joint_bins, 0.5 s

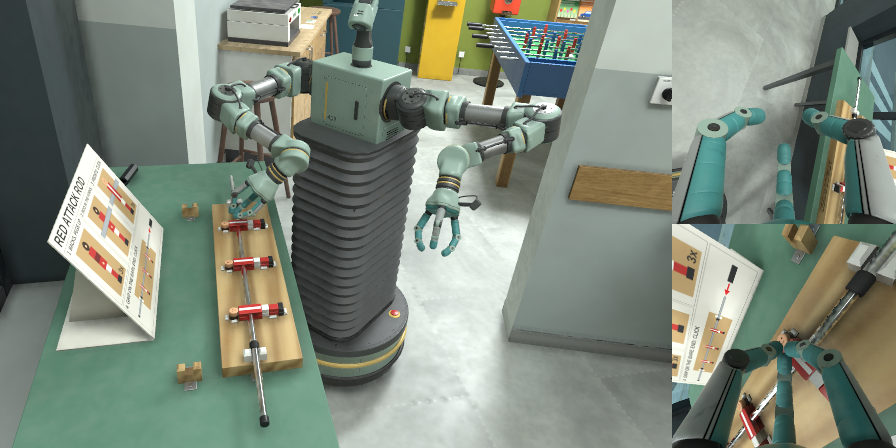R joints 91 3 -107 101 109 -137 10, 531 -47 904, 54 -46 -70, -54 45 -71, 3, tips 0 -10 147, 8 4 146, -7 5 146. L joints 60 106 -74 139 56 -64 -87, 383 504 962, 68 24 -70, 66 23 72, 49, tips 0 32 147, 28 -16 147, -28 -16 147. Torso joints 337. Base. Camera 1428 936 1695, -69 -49 -53, -60 79 6

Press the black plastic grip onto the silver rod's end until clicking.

126 201 158 164 128 141 85 120 128 113 126 142 136 127 113 136 127 128 128 126 127 126 130 128 89 128 128 128 128 128 128 128 128 128 129 128 128 128
